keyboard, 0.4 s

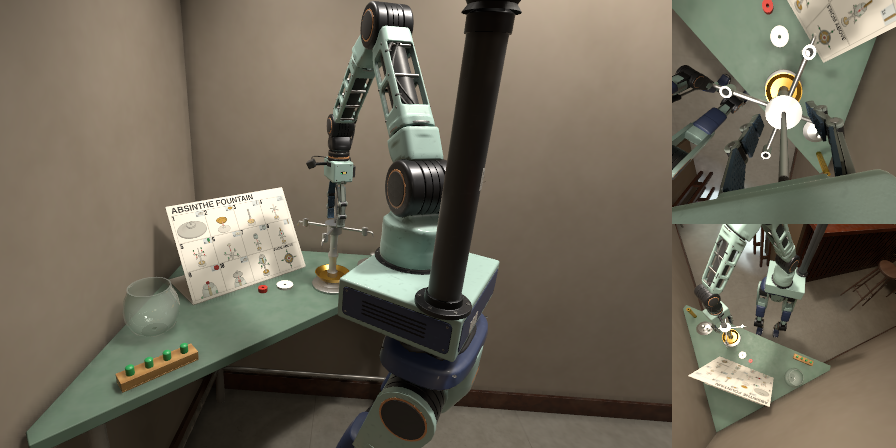R 20 416 1183, 0 100 0, -34 0 94, 76. Base. Camera 658, 2 35 94, 100 -5 0

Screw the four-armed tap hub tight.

> f3 q41
